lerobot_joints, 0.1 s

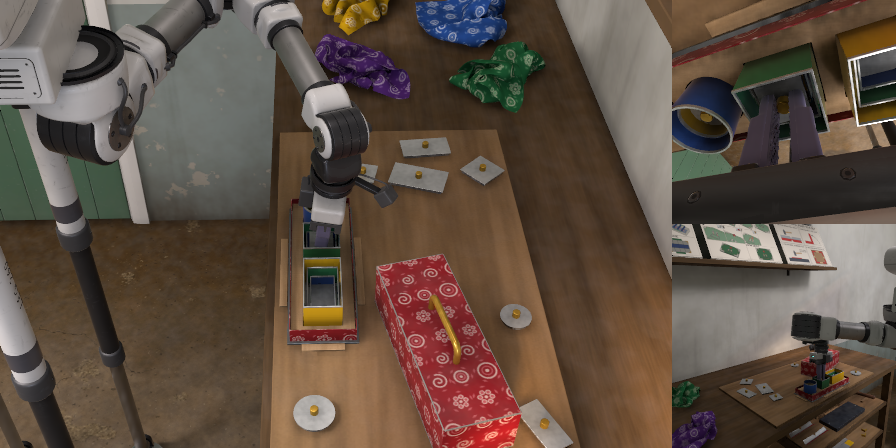R joints -67 99 100 134 87 85 -60, 556 32 73, -12 10 -99, -10 -99 -9, 10. Torso joints 669. Base. Camera 553 -949 1037, 2 72 -69, 100 -2 0
{"j1.pos": -67.2, "j2.pos": 98.7, "j3.pos": 100.3, "j4.pos": 134.2, "j5.pos": 86.8, "j6.pos": 84.8, "j7.pos": -60.1, "grip.pos": 9, "t1.pos": 669.2, "forward.pos": 0.0, "left.pos": 0.0, "turn_left.pos": 0.0}

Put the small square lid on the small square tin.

{"j1.pos": -67.0, "j2.pos": 98.7, "j3.pos": 100.5, "j4.pos": 134.2, "j5.pos": 86.9, "j6.pos": 84.8, "j7.pos": -60.3, "grip.pos": 0, "t1.pos": 669.2, "forward.pos": -0.1, "left.pos": 0.1, "turn_left.pos": 0.0}
